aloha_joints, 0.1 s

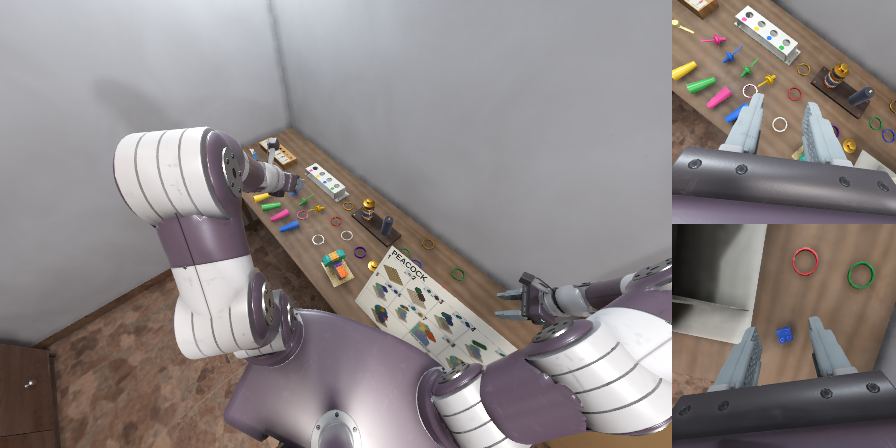R joints 43 37 25 90 29 44 31, 380 -387 206, 9 37 -92, 99 -13 4, 52. L joints 30 -8 31 115 88 21 70, 462 328 420, 71 0 -70, 0 -100 -1, 43. Torso joints 820. Base. Camera 11 24 907, 56 20 -80, 34 -94 0
[0.522, -0.145, 0.547, 1.999, 1.535, 0.361, 1.224, 0.45, 0.752, 0.645, 0.431, 1.572, 0.500, 0.762, 0.533, 0.55, 0.820, 0.000, 0.000, 0.000]

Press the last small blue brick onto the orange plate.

[0.521, -0.144, 0.547, 1.999, 1.535, 0.360, 1.224, 0.45, 0.772, 0.774, 0.443, 1.479, 0.427, 0.696, 0.492, 0.55, 0.820, 0.000, 0.000, 0.000]
